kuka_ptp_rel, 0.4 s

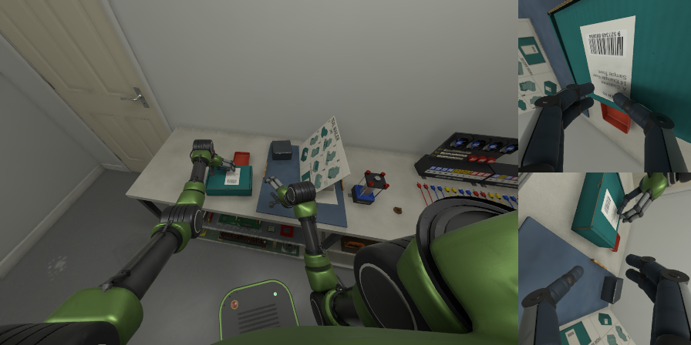R joints 0 -9 127 7 -99 -20, 526 -159 165, 80 33 -50, 46 20 87, 60, tips 0 -39 145, 12 38 146, -12 38 147. L joints -10 42 51 -1 -77 -96, 730 16 102, 3 -64 -77, 38 72 -58, 26, tips 0 21 144, 12 -23 147, -12 -23 147. Torso joints 644. Base. Head -12 52. Camera 107 -15 843, 60 -13 -79, -21 -98 0

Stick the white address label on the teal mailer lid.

R: PTP_REL {A1 -0.04, A2 0.00, A3 0.06, A4 -0.02, A5 -0.05, A6 0.04}
R: GRIP(60.0)
L: PTP_REL {A1 0.02, A2 -1.35, A3 5.35, A4 0.03, A5 -3.99, A6 -0.12}
L: GRIP(32.2)
L: SET_thumb({thumb_x 0.0, thumb_y 2.3, thumb_z 0.5})
